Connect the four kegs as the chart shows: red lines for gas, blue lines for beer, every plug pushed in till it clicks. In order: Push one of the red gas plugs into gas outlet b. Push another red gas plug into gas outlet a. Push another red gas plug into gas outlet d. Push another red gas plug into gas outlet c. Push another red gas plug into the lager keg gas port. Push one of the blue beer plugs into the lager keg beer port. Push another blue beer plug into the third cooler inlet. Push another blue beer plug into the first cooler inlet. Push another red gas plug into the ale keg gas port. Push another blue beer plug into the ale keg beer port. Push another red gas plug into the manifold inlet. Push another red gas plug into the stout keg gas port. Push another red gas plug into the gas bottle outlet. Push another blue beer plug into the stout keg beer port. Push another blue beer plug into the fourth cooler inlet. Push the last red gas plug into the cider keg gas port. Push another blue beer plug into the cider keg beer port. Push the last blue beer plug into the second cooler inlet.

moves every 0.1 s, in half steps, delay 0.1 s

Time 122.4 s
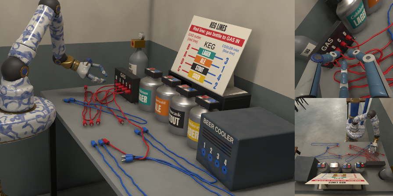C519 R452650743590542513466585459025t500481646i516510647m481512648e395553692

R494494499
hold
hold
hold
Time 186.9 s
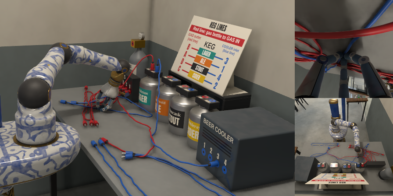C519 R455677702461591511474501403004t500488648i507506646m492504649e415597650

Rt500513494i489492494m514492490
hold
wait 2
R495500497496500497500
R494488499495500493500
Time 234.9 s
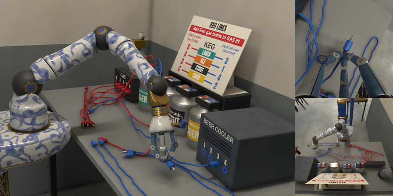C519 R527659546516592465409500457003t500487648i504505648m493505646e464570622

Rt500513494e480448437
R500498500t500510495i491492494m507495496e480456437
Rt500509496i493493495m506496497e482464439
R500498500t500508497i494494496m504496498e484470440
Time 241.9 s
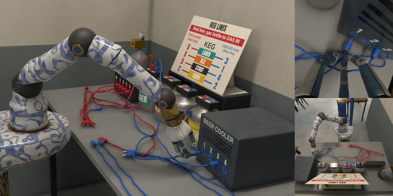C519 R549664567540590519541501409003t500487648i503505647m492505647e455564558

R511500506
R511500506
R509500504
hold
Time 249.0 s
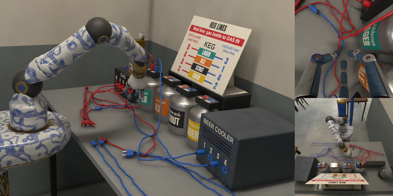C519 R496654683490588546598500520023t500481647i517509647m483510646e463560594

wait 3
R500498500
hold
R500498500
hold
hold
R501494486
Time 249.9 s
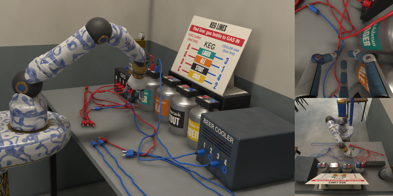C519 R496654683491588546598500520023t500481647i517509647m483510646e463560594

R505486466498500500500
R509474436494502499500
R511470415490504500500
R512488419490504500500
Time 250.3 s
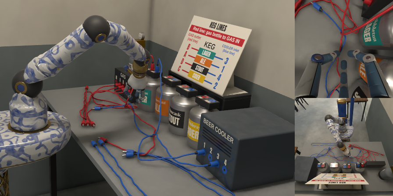C519 R497651676491589544598500520023t500481647i517509647m483510646e460557590

R510514439494504501500
R507530467e506508483
R500528488498500500500e512512492
R500518498
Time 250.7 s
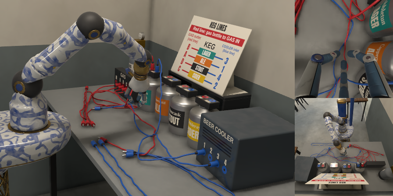C519 R499651663493591541599500517023t500481647i517509647m483510646e457555584

hold
hold
hold
R500512500
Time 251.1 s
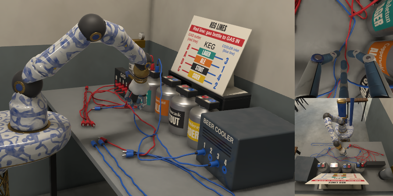C519 R499654663493591540598500518023t500481647i517509647m483510646e458556583

R500526500
R500546500
R500560500500502500500
R502560500
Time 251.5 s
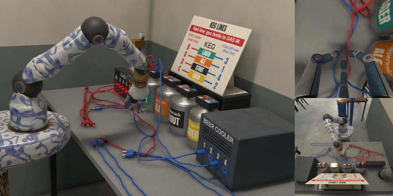C519 R499661663492591540598500517023t500481647i517509647m483510646e461558584

R500552500
R500540500
R500530498
R500522500
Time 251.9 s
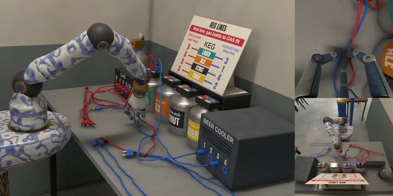C519 R499672663493591540599501517023t500481647i517509647m483510646e465564586

R498518500
R500512500
R500508500
hold
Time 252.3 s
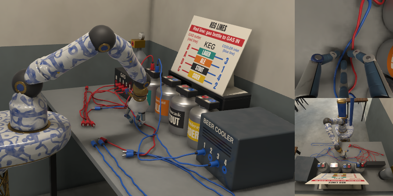C519 R499675663493591540599500517023t500481647i517509647m483510646e467566586

hold
hold
Rt500503500i497499500m502499500
Rt500506500i495497500m504498500
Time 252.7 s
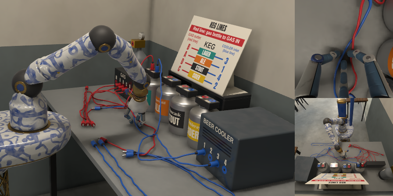C519 R499675663493591540599500517023t500481647i517509647m483510646e467566587

Ri495497500
Rt500506500i495497500m504498500
Rt500506500i495497500m504498500
Rt500506500i494497500m504497500
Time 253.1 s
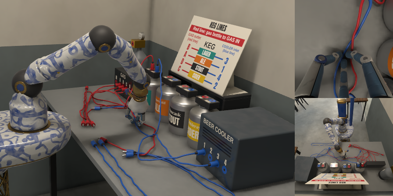C519 R499675663493591540599500517011t500487647i512506647m487508647e467566587

Rt500507499i494497499m505497499
Rt500508499i494497499m506496499
Rt500505499i493496499m502498499
Rt500503498i492495498
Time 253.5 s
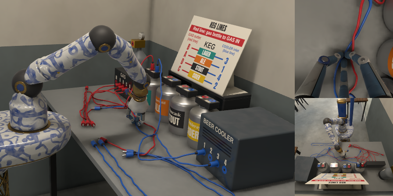C519 R499675663493591540599500517007t500490649i509506649m488508648e467566587

Rt500506497i494496497m505497498
Rt500510496i491495494m509494496
Rt500514494i487493491m513492493
Rt500515493i485491490m515491492
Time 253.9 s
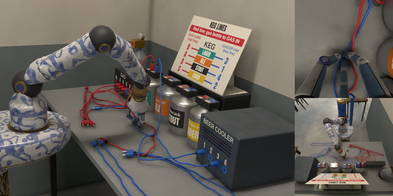C519 R499675663493591540599500517005t500491649i507505649m488507648e467566587

Rm515491492
hold
hold
Rt500511494i488491491m512493493
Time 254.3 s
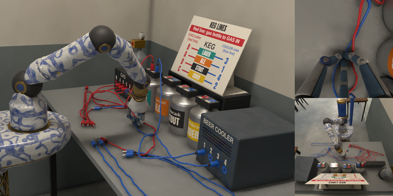C519 R499675663493591540599500517003t500493648i506506649m489506647e467566587

Rt500502496i497496495m505497496
Rt500492498i507502498m497502499
Rt500489499i510504499m494503500
Rt500490499i511506500m494504500
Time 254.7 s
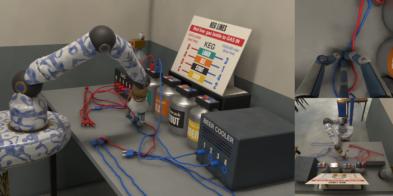C519 R499675663493591540599500517009t500487647i509505646m488507647e467566587

Rt500494500i507504501m496502500
Rt500499500i503501501
hold
hold
hold
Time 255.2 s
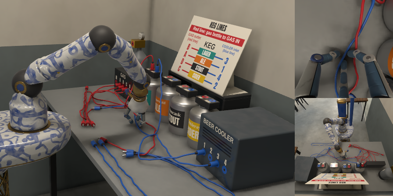C519 R499675663493591540599500517023t500480647i517510647m483510647e467566587

R500502500
R500506500
R500508500
R500510500
R500510500
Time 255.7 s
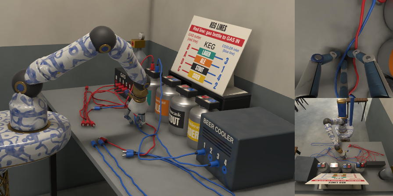C519 R499676663493591540599500517022t500481647i517509647m485509646e467566587

hold
Rm496501503
Ri499501499m495502503
Rm494502504
Rt500505500i495498500m500499503
Rm500499502
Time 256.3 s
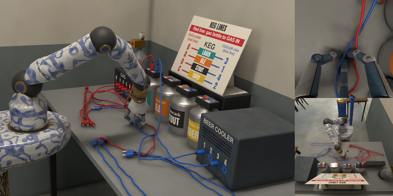C519 R500677663493591540599500517019t500481647i516509646m487508645e467567587

Rt500505500m501499502
Rt500505500i495497500m501498502
Rt500505500i495497500m501498502
Rt500505499i495497499m502498501
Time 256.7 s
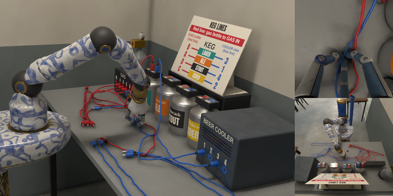C519 R499677663493591540599500517008t500487647i512507648m492506646e468567587

Rt500506500i493496499m502498501
Rt500507499i493496498m503497500
Rt500503499i495497498m500499500
Rt500508496i490494494m506495497
Rt500511494i485491491m510493494
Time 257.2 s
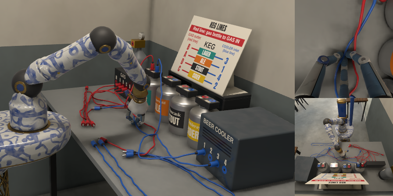C519 R499677663493591540599500517006t500489648i511507649m493505647e467567587

Rt500513494i483490490m512491493
hold
hold
hold
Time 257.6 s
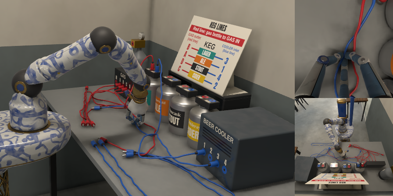C519 R499677663493591540599500517001t500491647i508505648m495505646e468567587

hold
hold
hold
R496498497498502500500
R491494494
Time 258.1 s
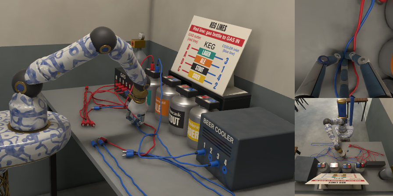C519 R499677663493591540599500517001t500491647i508506648m495505646e468567587

R482482490494504499500t500510495i488492492m509493494
R476470487492506498500t500507497i491494495m506495497
R470464486488508498500t500506497i492494495m504495497
R468462485486510499500
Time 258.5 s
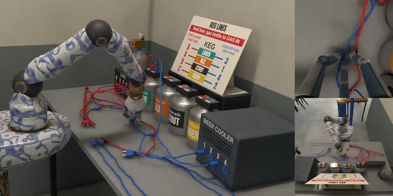C519 R495673660495593536599500513002t500491647i508506648m495505647e463561588

R466460485482512498500m505495497
R466458485480514500500t500507497e447450530
R470456488478512500500t500506497
R475454491476508499500t500507497
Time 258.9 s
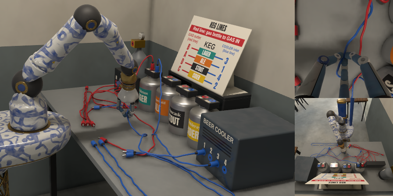C519 R489664657499597524600500504002t500491647i508506648m495506647e453550594

R482450496475504501500i492494496
R490448500475502501500i491494495m506494496
R494446501475500501500t500508496i490493494m507494495
R493448503475500501500t500509495i489492493m508493494
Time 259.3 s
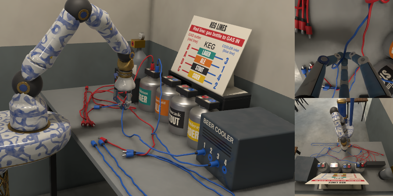C519 R486654655500600507600500501002t500491648i508506648m495505647e443543600

R495454505480500500500t500510495i488492492m509493494
R497462505484500501500t500511495i487491492m510492494
R497474504487500502500t500510495m509493494
R500484502492500500500t500507497i491494495m506495497
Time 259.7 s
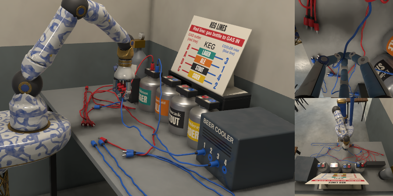C519 R485645656500600495600500501001t500491647i507506648m495505646e440541605

Rt500506497i493494496m504495497
hold
Rm505495497
hold
hold
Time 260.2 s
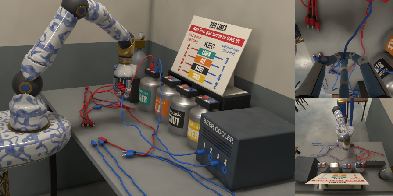C519 R485643656500600491600500501002t500490648i508506648m495505647e439541606

R500494500498498500500
R500486502496498501500
R501474504494498501500
R503464507490496500500
R502456509488494500500
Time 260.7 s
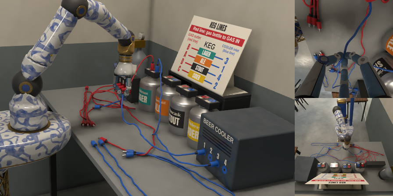C519 R485641656500599489600501502002t500490648i508506648m495505647e439541607

R504454509488494500500
R506452511488494500500
R508454512488494500500i492494495
R509454514488492500500t500508497i491493495m506494496
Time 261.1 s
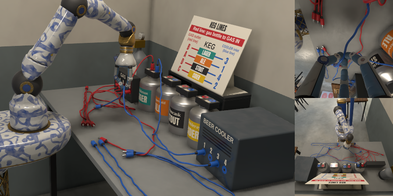C519 R486631658501598480600500506002t500490648i508506648m495505647e438541610

R512454513488490500500t500509496i489493494m508494495e513512515
R515456515488490500500t500510495i488492493m509493494
R516458513490492498500t500511494i487491492m510492493
R515464515492492498500i486491491m511492493
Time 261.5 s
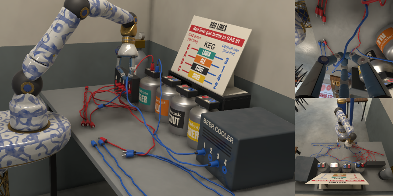C519 R488621661503596473599501513001t500491648i507506648m495505647e441544613

R512470513492492498500
R511482508
R505488505498496500500t500508496i490493494m507494495
R502494500498498500500t500506497i493494496m504496497
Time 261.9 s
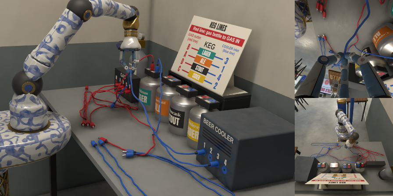C519 R491615664505595468598501517001t500491647i507506648m495505646e442546617

hold
hold
R500500500
hold
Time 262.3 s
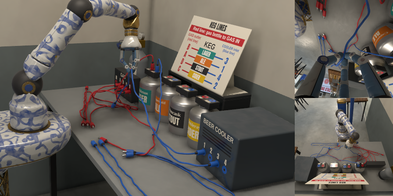C519 R491614664505594467598501518001t500491647i507506648m495505647e442546617

hold
R494498499
R486498497
R475498495498500500500
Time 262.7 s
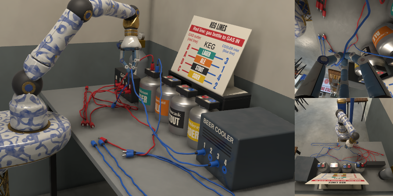C519 R491614664505594467598501518001t500491647i507506648m495505647e442546617

R463496492496500499500
R455492491496500499500
R451490490496500499500
R453484491496498501500t500507497i492494495m506494496
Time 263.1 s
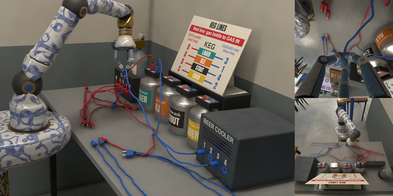C519 R484613662506594466598500518001t500491647i507506648m495505647e437542615

R455480491494498501500t500508496i491493494m507494495
R459472492494494501500t500507497i492494495m506494496
R463466492496492499500i493494496m505495497
R473458494498488500500
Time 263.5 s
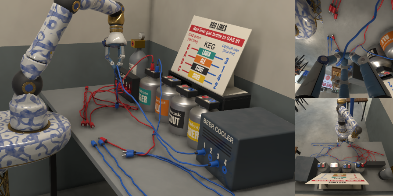C519 R475609660508592463598500521001t500491647i507506648m495505646e430538613

R483456494498486502500
R493458494498486502500
R499464494498488500500t500508496i491493494m506494495
R501474494500490500500t500509496i490492494m508493495
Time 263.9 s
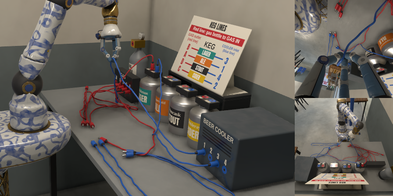C519 R471602659511592463596501529002t500491648i507506648m495505647e425536611

R501484496500494500500t500510495i489492493m509493494
Ri488491492m510492494
R500496500498498500500t500511495i487490492m511492493
hold
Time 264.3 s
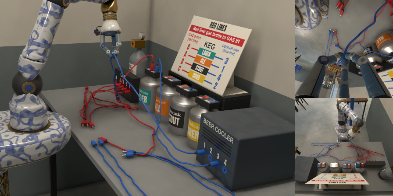C519 R471597658513592463594500535001t500491647i507506648m495505647e423535610

R500500500
hold
Rt500511494
hold
R500498498
R504498493500498500500
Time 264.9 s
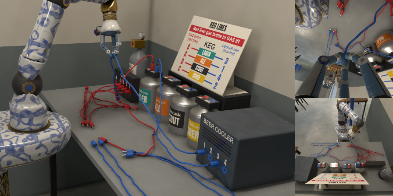C519 R471597658513592463594501535001t500491647i507506648m495505647e423535610

R508500481500494500500
R511500467500488500500
R515498458500484500500
R520498453500480500500
